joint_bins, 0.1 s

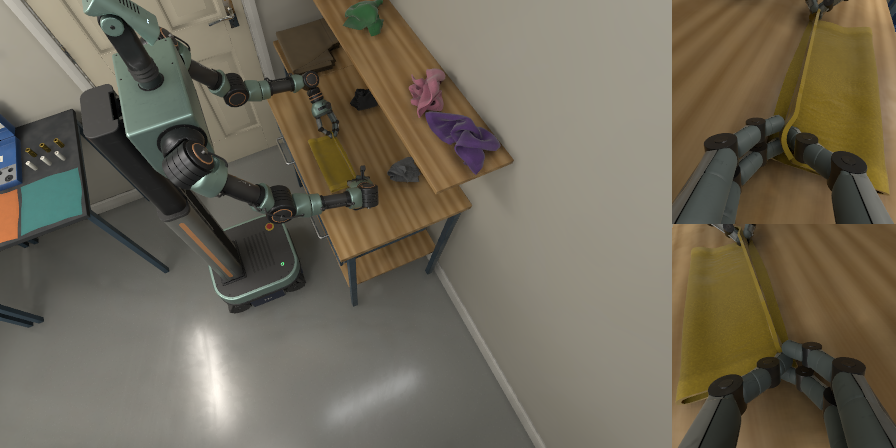R joints 28 7 49 54 -79 2, 571 -138 826, 10 72 -69, 96 -25 -12, 0, tips 0 -1 144, 12 6 146, -12 0 145. L joints 26 6 52 53 -79 3, 564 123 827, 10 -72 -68, -96 -24 12, 0, tips 0 8 146, 12 -8 148, -12 -5 146. Torso joints 807. Base. Camera 263 -921 2148, 11 43 -90, 93 -36 -6

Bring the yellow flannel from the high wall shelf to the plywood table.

128 128 128 128 128 128 0 128 120 133 128 134 131 128 134 131 128 128 128 128 128 128 0 128 135 132 128 121 130 128 122 131 128 128 128 128
